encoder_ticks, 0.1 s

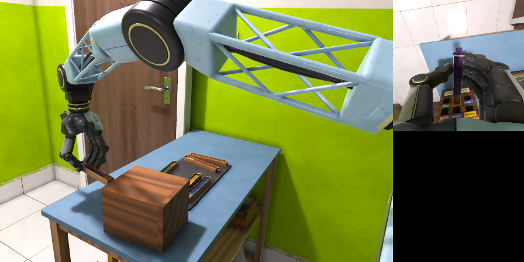R joints -16 73 -37 49 37 67 78, 968 22 902, 0 -3 -100, -3 -100 3, 19, tips 0 -22 175, 30 19 178, 0 20 178, -30 20 178. Torso joints 574. Camera 193 476 1315, 56 -76 -32, -79 -61 5
1869,2880,1626,2606,2471,2810,2939,19,0,-22,175,30,19,178,0,20,178,-30,20,178,574

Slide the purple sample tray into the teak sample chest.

1841,2856,1649,2648,2447,2779,2824,4,0,-2,167,30,8,174,0,8,174,-30,9,175,574
